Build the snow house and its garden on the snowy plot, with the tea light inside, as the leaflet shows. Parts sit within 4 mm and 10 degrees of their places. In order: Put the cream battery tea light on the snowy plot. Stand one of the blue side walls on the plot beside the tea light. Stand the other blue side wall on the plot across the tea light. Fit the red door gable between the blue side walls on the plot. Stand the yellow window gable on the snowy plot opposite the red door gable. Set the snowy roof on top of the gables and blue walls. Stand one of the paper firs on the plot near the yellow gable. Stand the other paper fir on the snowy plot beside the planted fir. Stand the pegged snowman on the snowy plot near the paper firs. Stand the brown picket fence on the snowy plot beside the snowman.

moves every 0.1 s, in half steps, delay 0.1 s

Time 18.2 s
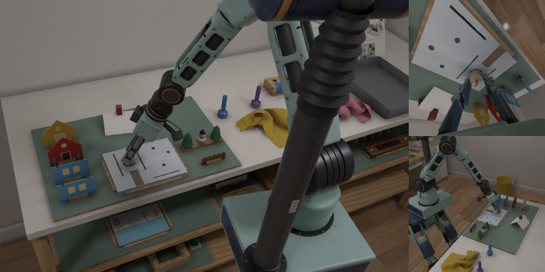C541 R461706460457590508483501401035e539571442

R500508500
hold
hold
hold
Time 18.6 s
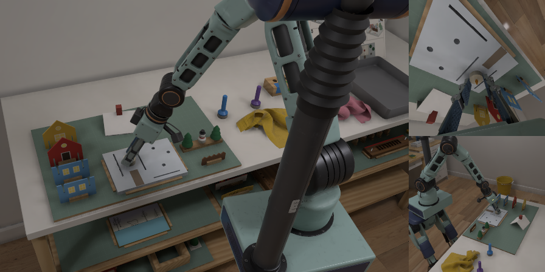C541 R461707460457590508483501401035e539571442

R500504500
R500508500500500500515
hold
hold
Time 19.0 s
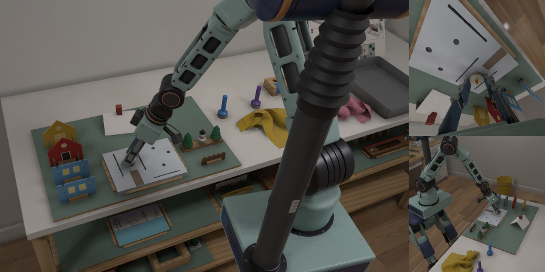C541 R461708460457590508483501401049e538572442

hold
R502496501
R510480498
R515462496500498500472
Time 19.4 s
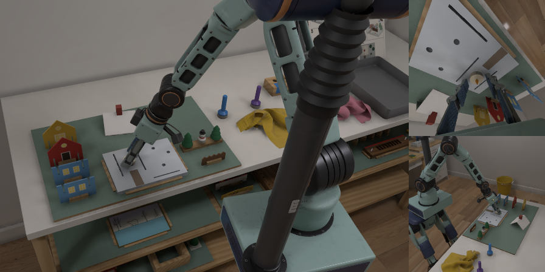C541 R462706460458590508483501401050e540571442

R503446488500490500500e561488512
R484442483500482500500e560498523
R458452477498474499500e537516538
R438466472498468499500e513534551
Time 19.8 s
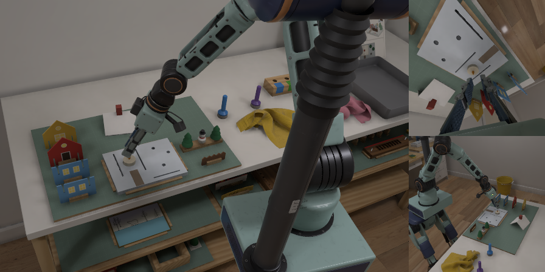C541 R459695456457590503496501400022e550570446

R428478474499466502500e494544553
R425482472499464502500
R425488472499462502500
R426492473499464502500
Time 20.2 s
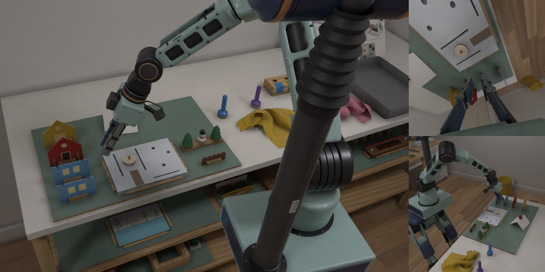C541 R443691450458590491522501403022e547581457

R431498478499468502500
R435504478499470502500
R453512482499480502500
R472514489500490500500
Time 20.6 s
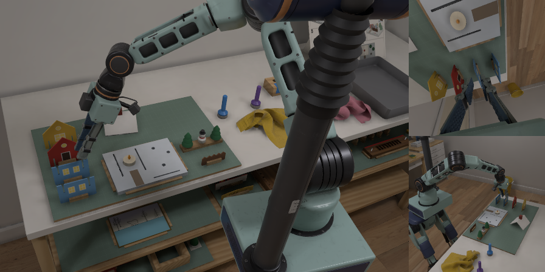C541 R430692446461590482542500409022e537592463

R488508497
hold
hold
hold
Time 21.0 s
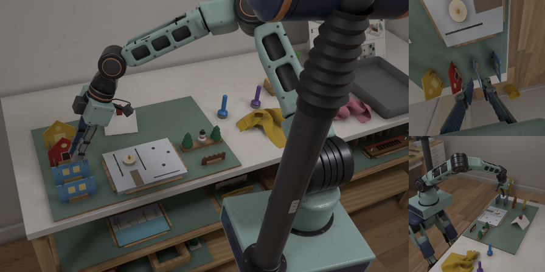C541 R428693445461590481544500410022e535593463

R492516494
R484534488
R480544486
R482542491
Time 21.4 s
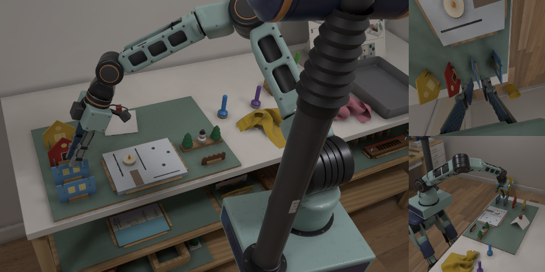C541 R425700443461590481544500410022e531596462

R486534493
R489526495
R495512497
hold
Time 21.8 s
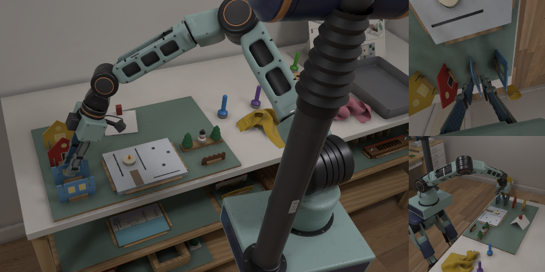C541 R423704442461590482544500410022e527600462

hold
R500500500500500500478
hold
hold
hold
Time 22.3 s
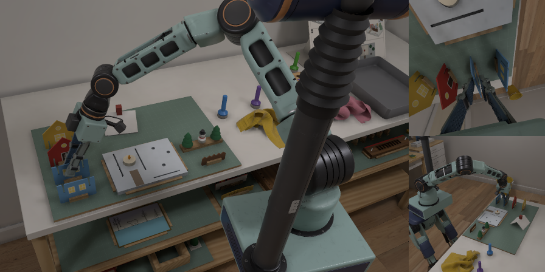C541 R423704442461590482544500410003e527600462

hold
hold
hold
hold
R500482500
